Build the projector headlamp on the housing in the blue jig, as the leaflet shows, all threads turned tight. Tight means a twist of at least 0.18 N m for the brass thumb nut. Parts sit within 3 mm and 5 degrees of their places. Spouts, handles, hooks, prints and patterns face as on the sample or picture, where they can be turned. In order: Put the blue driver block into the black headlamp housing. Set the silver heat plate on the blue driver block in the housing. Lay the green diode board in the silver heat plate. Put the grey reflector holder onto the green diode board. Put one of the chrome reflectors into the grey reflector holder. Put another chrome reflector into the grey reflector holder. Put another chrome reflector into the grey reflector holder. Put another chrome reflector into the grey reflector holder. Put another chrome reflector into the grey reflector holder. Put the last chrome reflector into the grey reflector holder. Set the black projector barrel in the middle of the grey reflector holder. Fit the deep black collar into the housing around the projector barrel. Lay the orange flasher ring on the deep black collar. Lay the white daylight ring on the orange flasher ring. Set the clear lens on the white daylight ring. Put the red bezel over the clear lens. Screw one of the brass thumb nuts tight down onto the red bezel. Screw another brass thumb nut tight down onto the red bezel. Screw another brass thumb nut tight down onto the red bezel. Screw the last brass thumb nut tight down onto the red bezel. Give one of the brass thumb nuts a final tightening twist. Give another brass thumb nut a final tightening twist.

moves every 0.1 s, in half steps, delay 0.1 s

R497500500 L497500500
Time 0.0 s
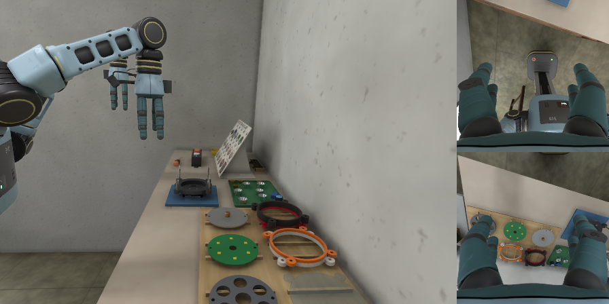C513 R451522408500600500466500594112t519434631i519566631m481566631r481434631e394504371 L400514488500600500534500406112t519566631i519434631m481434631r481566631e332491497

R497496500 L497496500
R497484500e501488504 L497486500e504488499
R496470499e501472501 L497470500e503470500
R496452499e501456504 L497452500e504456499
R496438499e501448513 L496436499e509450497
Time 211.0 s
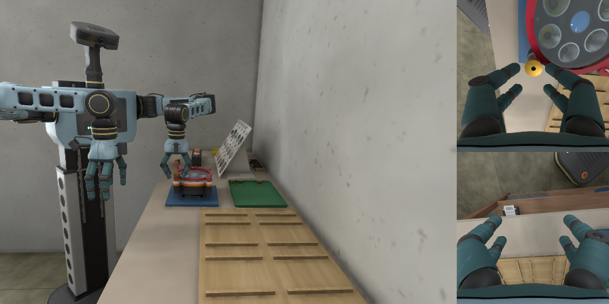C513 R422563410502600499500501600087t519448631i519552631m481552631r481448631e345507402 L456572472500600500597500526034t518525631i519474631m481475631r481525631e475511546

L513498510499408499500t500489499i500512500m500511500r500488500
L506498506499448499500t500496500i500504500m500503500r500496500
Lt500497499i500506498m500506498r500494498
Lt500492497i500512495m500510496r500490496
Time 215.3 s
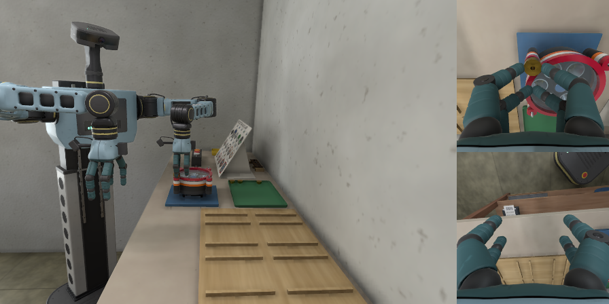C513 R422563410501600499500501600087t519448631i519552631m481552631r481448631e345507402 L460572477500600501495499600023t519519631i519480631m481493627r481507627e476515552

Lt500507500i500492500m500488503r500512503
L499500501i500496500m500487503r500514503
Lt500503500m500488503r500512503
Lm500492502r500508502
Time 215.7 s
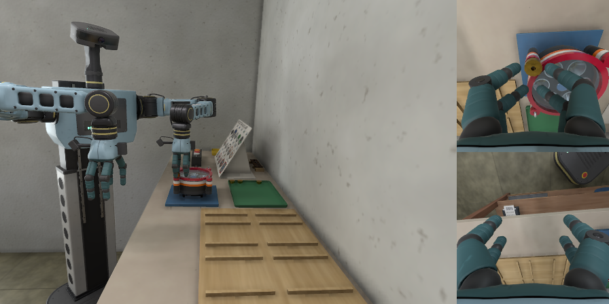C513 R422563410502600499500501600087t519448631i519552631m481552631r481448631e345507402 L460572477500600501497499600035t519525631i519474631m481484629r481516628e476515552

Lt500499500r500505501
Lm500497501r500503501
Lr500502501
hold
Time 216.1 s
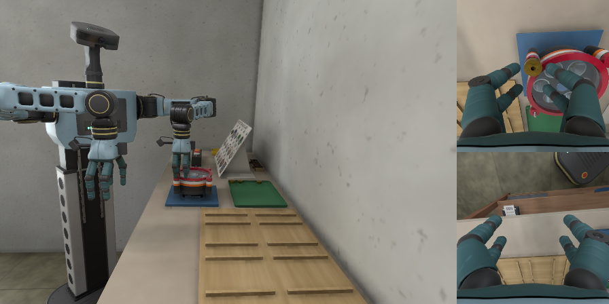C513 R422563410501600499500501600087t519448631i519552631m481552631r481448631e345507402 L460573477500600501497499600035t519525631i519474631m481475631r481525631e476515552

hold
L497498508499464501500
L496498513499424501500m500499500
L491500520500384500500
L488500522500360500500e500494511
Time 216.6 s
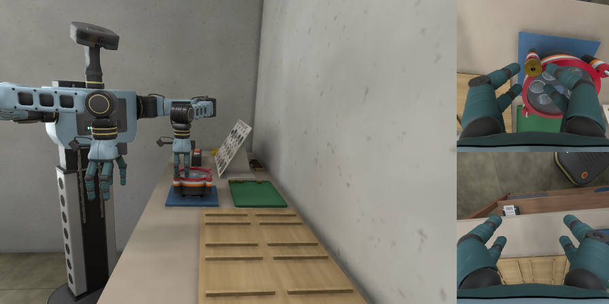C513 R422563410501600499500501600087t519448631i519552631m481552631r481448631e345507402 L459572478500600500466500594035t519525631i519474631m481475631r481525631e476515553

L484500521500348500500e500494511
L479498518499340499500e500494508
L476498512499338499500e500498503
L474498508500338500500e500494500
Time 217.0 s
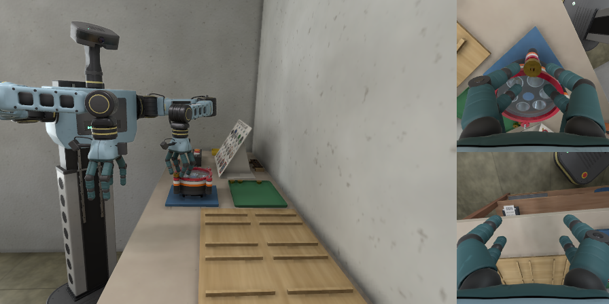C513 R422563410501600499500501600087t519448631i519552631m481552631r481448631e345507402 L457573481500600500412500547035t519525631i519474631m481475631r481525631e476514555

L473498501499338501500
L475498497499338501500
L475500491500336500500
L478500488500336500500
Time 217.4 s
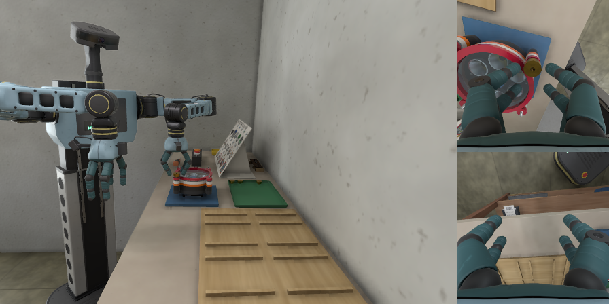C513 R422563410501600499500501600087t519448631i519552631m481552631r481448631e345507402 L453572481500600500413500451035t519525631i519474631m481475631r481525631e476513554

L480500483500336500500e498496472
L486498480500338500500e498490475
L492498477500338500500
L496498476500338500500
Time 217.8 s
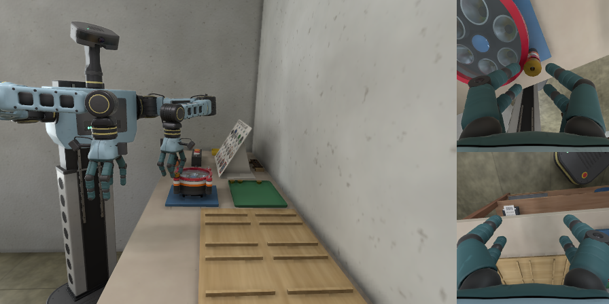C513 R422563410501600499500501600087t519448631i519552631m481552631r481448631e345507402 L451573478500600500473500404035t519525631i519474631m481475631r481525631e475513551

L502498476499336499500
L507498479499336499500
L513500482499336499500e497492486
L519500485499338501500
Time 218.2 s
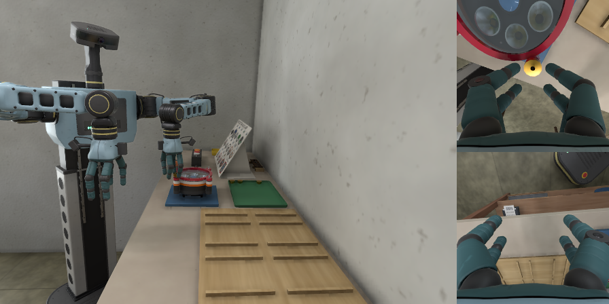C513 R422563410501600499500501600087t519448631i519552631m481552631r481448631e345507402 L451572474500600500558500418035t519525631i519474631m481475631r481525631e475512547

L520498489499338501500
L523498495500338500500
L523498500500338500500
L524500505500340500500
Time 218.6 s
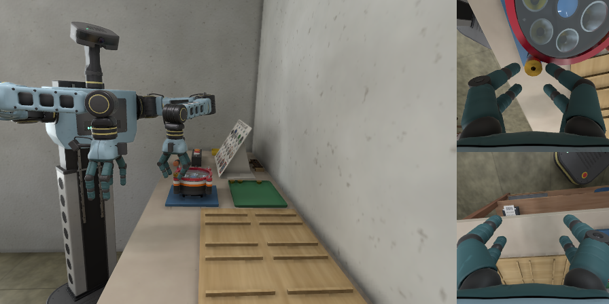C513 R422563410502600499500501600087t519448631i519552631m481552631r481448631e345507402 L455572472500600500600500504035t519525631i519474631m481475631r481525631e475511546

L522500509499350499500
L517500512500368500500t500495500i500505500m500505500r500494500e501492513
L510498510500408500500t500489500i500512500m500511500r500488500e500492506
L504498507500448500500t500491500i500509500m500509500r500492500
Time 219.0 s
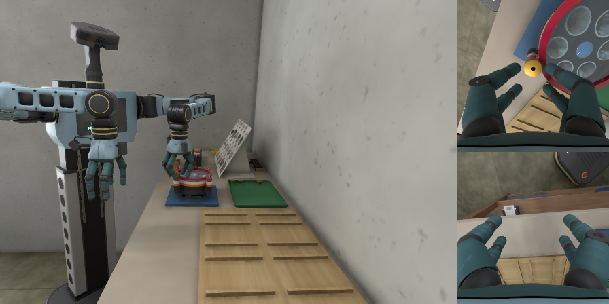C513 R422563410502600499500501600087t519448631i519552631m481552631r481448631e345507402 L458573473500600500575500567030t519523631i519476631m481476631r481523631e475511548

Lt500497499i500506498m500506498r500494498
Lt500494497i500510496m500509496r500491496
Lt500489495i500517492m500514493r500485493
Li500517493
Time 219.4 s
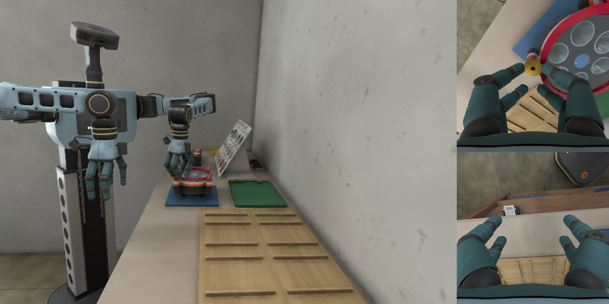C513 R422563410501600499500501600087t519448631i519552631m481552631r481448631e345507402 L459573474500600500564500577021t519519630i519482630m481489628r481510628e475510548

L499498501t500487496i500519493m500511496r500489496
Lm500507498r500494498
Lm500506498
hold
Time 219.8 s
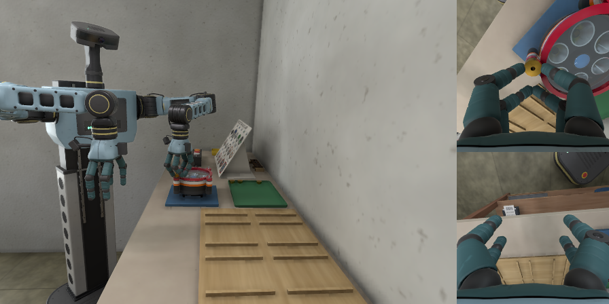C513 R422563410501600499500501600087t519448631i519552631m481552631r481448631e345507402 L459573474500600500564500577020t519518630i519482630m481494626r481506627e475510548

hold
L494498497500536500500
L489500494500576500500
L482500493500616500500
L476500493500640500500
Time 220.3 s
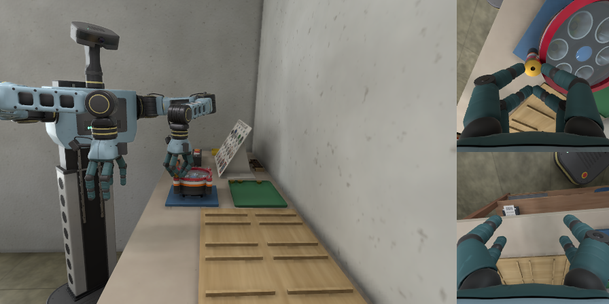C513 R422563410501600499500501600087t519448631i519552631m481552631r481448631e345507402 L458573473500600500584500554019t519518630i519482631m481494626r481506627e475511547

L473498495500654500500
L473498501500660500500
L473500507500662500500e500502497
L474500511500662500500
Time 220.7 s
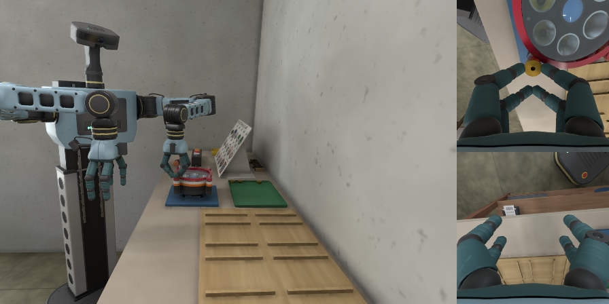C513 R422563410501600499500501600087t519448631i519552631m481552631r481448631e345507402 L454573472500600500598500483019t519518631i519482631m481494626r481506627e475512546

L477498517500662500500
L481498521500662500500
L487498524500664500500
L493500527500664500500e503502520
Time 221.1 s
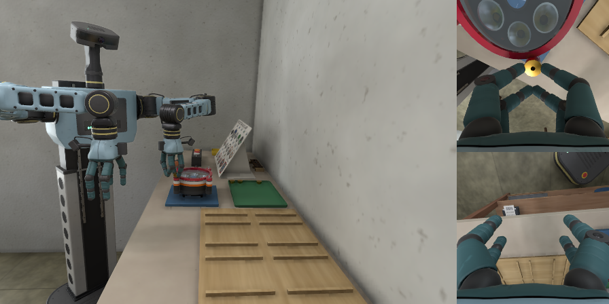C513 R422563410501600499500501600087t519448631i519552631m481552631r481448631e345507402 L451573475500600500549500413019t519518631i519482631m481494626r481506627e475512547

L498500527500664500500e502498523
L504500527500662500500
L510498524500662500500
L514500523500662500500
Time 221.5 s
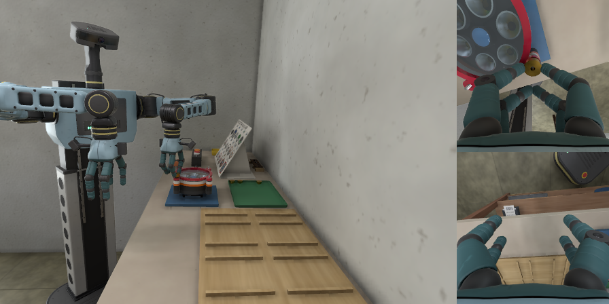C513 R422563410502600499500501600087t519448631i519552631m481552631r481448631e345507402 L451573479500600500462500407019t519518630i519482631m481494626r481506627e475512550

L518500519500662500500
L521500513500664500500
L524500507500664500500e500502508
L524498502500664500500
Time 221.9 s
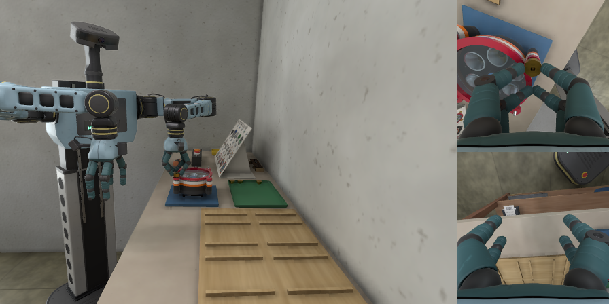C513 R422563410502600499500501600087t519448631i519552631m481552631r481448631e345507402 L454573481500600500404500471019t518518630i519482631m481494626r481506627e476514554

L524498496500662500500
L523500492500662500500
L519500485499662499500
L516500482499662499500
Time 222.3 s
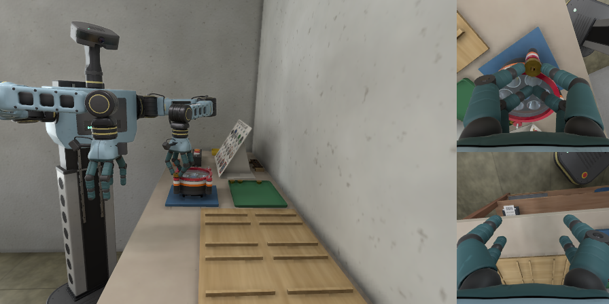C513 R422563410501600499500501600087t519448631i519552631m481552631r481448631e345507402 L458573481499600500417499556019t518518631i519482631m481494626r481506627e476514555

L510500482499652499500e499500482
L505500482501634499500t500491497i500514495m500504498r500495498e499498479
L502498487501592499500t500497499i500505498m500502499r500498499e499494484
Lt500501500i500499500m500499500r500501500
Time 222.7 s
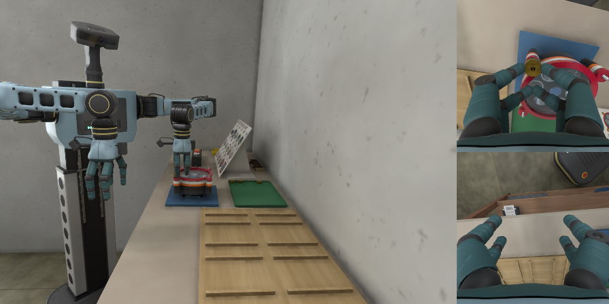C513 R422563410501600499500501600087t519448631i519552631m481552631r481448631e345507402 L460573478500600500488500599020t518518631i519482631m481493627r481506627e476514552

L499498499500522500500t500503500i500497500m500497500r500503500
Lt500505500i500495500m500495500r500505500
Lt500508500i500493500m500488502r500513502
Lt500505500m500487503r500514503
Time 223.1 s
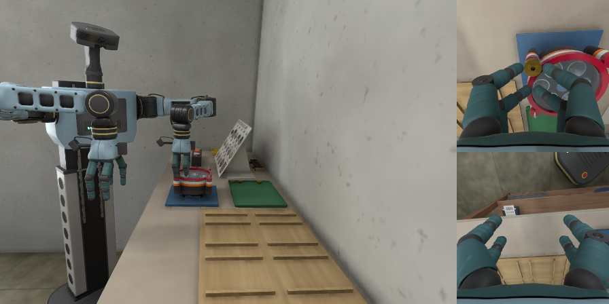C513 R422563410502600499500501600087t519448631i519552631m481552631r481448631e345507402 L460573477500600500498500600030t519524631i519477631m481488627r481511627e476514552

Lt500502500i500497500m500488503r500513503
L499500501m500492502
Li500501500m500495502r500505501
Lr500503501
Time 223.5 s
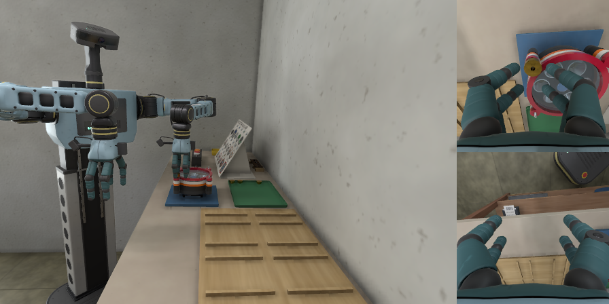C513 R422563410502600499500501600087t519448631i519552631m481552631r481448631e345507402 L460573477500600500498500600035t519526631i519474631m481476630r481524630e476514552

Lm500498501
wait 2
L498498507500462500500
L496498513500422500500
L491498520500384500500
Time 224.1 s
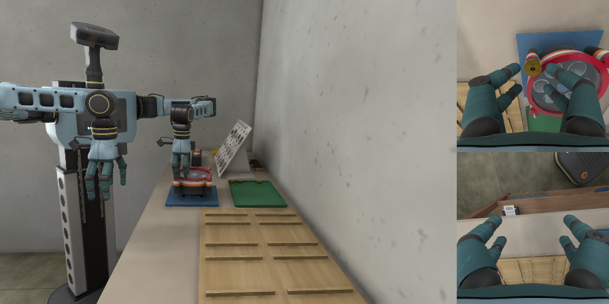C513 R422563410501600499500501600087t519448631i519552631m481552631r481448631e345507402 L460573477500600500494500600035t519526631i519475631m481475631r481525631e476514552

L488498522499360499500
L484500521499346499500
L479500518500340500500e500494508
L476500512499338501500
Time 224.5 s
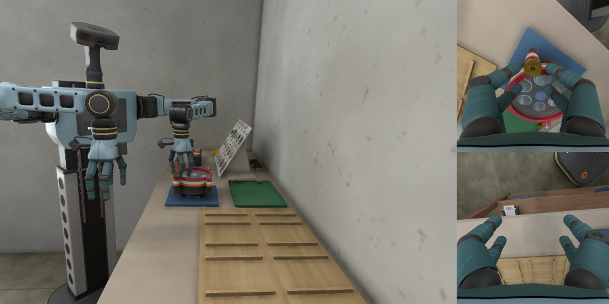C513 R422563410501600499500501600087t519448631i519552631m481552631r481448631e345507402 L458573480500600500432500573035t519526631i519475631m481475631r481525631e476515555

L474498508499338501500
L475498502500338500500
L473500498500338500500
L475500491500336500500e499494479
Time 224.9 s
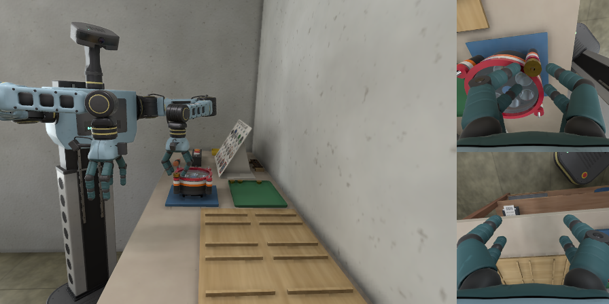C513 R422563410501600499500501600087t519448631i519552631m481552631r481448631e345507402 L455573481500600500400500493035t519526631i519475631m481475631r481525631e476514555

L476500487500336500500e499490479
L480498483500336500500
L486498480500338500500
L492498477499338499500
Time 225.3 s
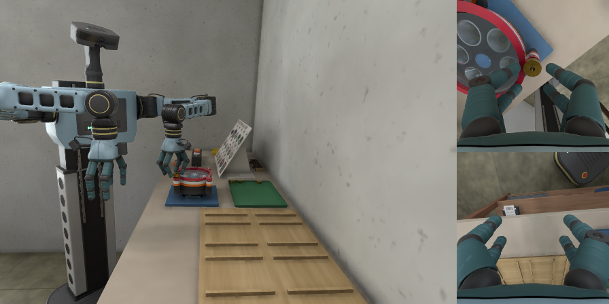C513 R422563410501600499500501600087t519448631i519552631m481552631r481448631e345507402 L451573480500600500443500418035t519526631i519475631m481475631r481525631e475513552

L496498476499338499500
L503500477497336500500
L509498478499336501500e496492479
L514498480499336501500
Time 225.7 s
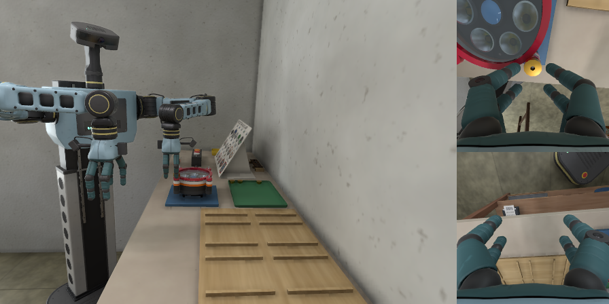C513 R422563410501600499500501600087t519448631i519552631m481552631r481448631e345507402 L451573475500600500538500408035t519526631i519475631m481475631r481525631e475512547

L517498483500338500500
L520500489500338500500
L523500495500338500500
L523500500500338500500
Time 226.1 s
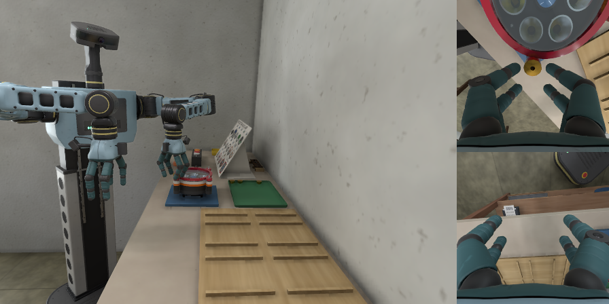C513 R422563410502600499500501600087t519448631i519552631m481552631r481448631e345507402 L453573473500600500592500461035t519526631i519475631m481475631r481525631e475511546

L523498506500340500500
L521498510499350499500e501494513
L518498513499368499500t500495500i500506500m500506500r500494500e501494513
L511500509500408500500t500489500i500512500m500511500r500488500e501496510
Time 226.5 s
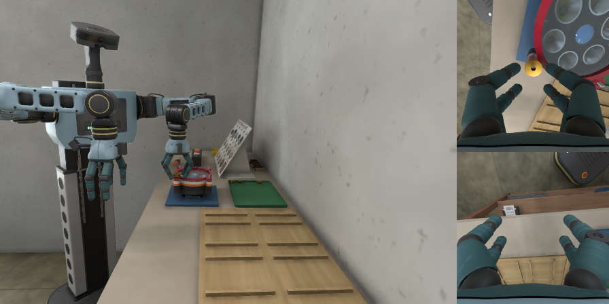C513 R422563410501600499500501600087t519448631i519552631m481552631r481448631e345507402 L457573473500600500584500554035t519526631i519475631m481475631r481525631e475511548

L504500507500448500500t500489500m500511500e500496503
L501500504t500497500i500505499m500505499r500495499
Lt500494497i500511496m500509496r500491496
Lt500489495i500518492m500514493r500486493
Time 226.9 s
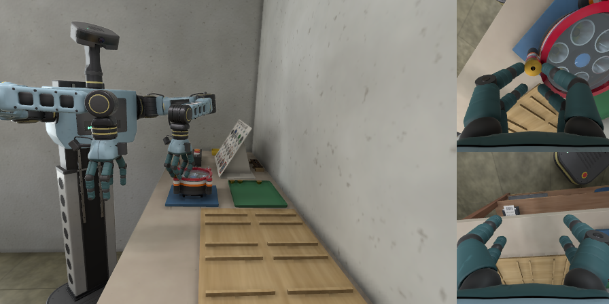C513 R422563410501600499500501600087t519448631i519552631m481552631r481448631e345507402 L459573474500600500564500577022t518519632i519481632m481485631r481515631e475510548

Li500519492m500514493r500486493
L499498501t500487495i500520492m500512495r500489495
Lt500487496m500508497r500493497
hold
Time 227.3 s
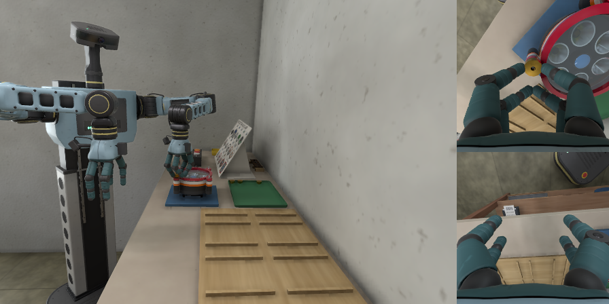C513 R422563410501600499500501600087t519448631i519552631m481552631r481448631e345507402 L459573474500600500564500577019t518518630i519482631m481494626r481506626e475510548

hold
L494498497500538500500
L489500494500576500500
L482500493500616500500
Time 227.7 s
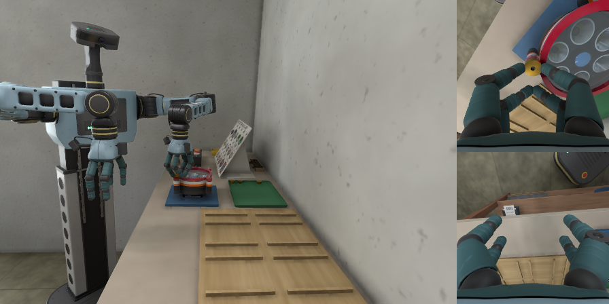C513 R422563410501600499500501600087t519448631i519552631m481552631r481448631e345507402 L458573473500600500575500566019t518518631i519482631m481494627r481506627e475511548

L476500493500640500500
L473500495500654500500
L473500501500660500500
L473500507500662500500e500502497
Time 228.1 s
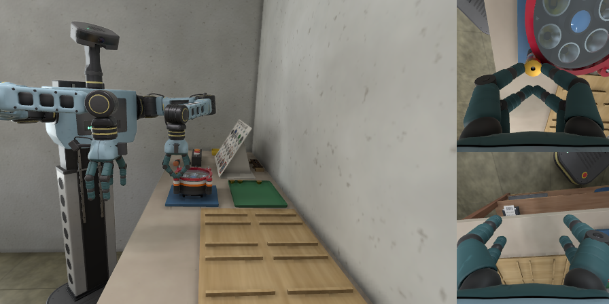C513 R422563410501600499500501600087t519448631i519552631m481552631r481448631e345507402 L455573472500600500600500504019t518518631i519482631m481494627r481506627e475512546

L474498511500662500500
L477498517500662500500
L481500521500662500500
L487500524500662500500
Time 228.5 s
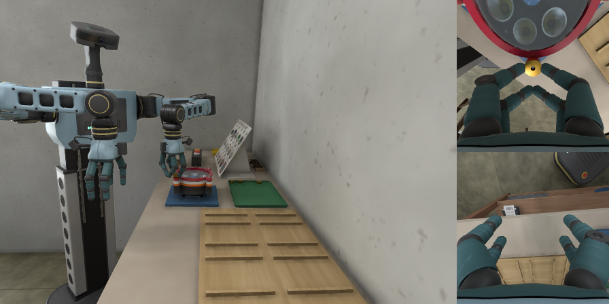C513 R422563410501600499500501600087t519448631i519552631m481552631r481448631e345507402 L451573474500600500567500425019t518518631i519482631m481494627r481506627e475512546

L493500527500662500500e503502520
L498498527500664500500e502498523
L504500527500664500500
L510500524500664500500
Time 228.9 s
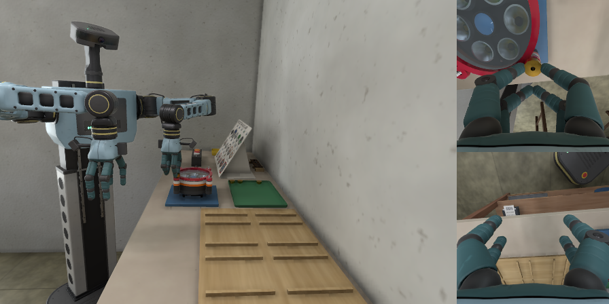C513 R422563410502600499500501600087t519448631i519552631m481552631r481448631e345507402 L450573478500600500473500404019t518518631i519482631m481494627r481506627e475513550

L514500523500662500500
L518498519500662500500
L521500513500662500500
L524500507501664499500e501500513
